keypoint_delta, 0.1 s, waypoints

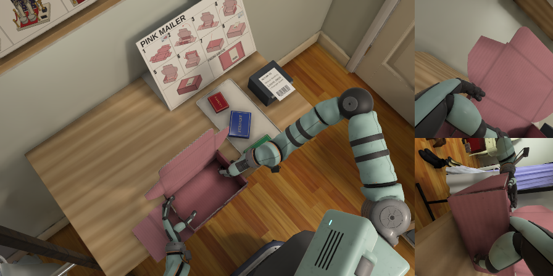R 67 1338 424, -39 83 40, -77 -6 -63, 15, tips 9 29 103, 16 56 104, 3 57 104. L -79 1288 272, 54 8 84, 83 12 -55, 70, tips 16 0 105, 18 -82 105, 6 -81 105. Base. Camera 2222, 0 93 37, 100 0 0

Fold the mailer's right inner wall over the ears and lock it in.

R498489499510497513488496495t504489501i501504502m500504501 L499504501505498497497500502t497501499i500501500m497500500 B500500499
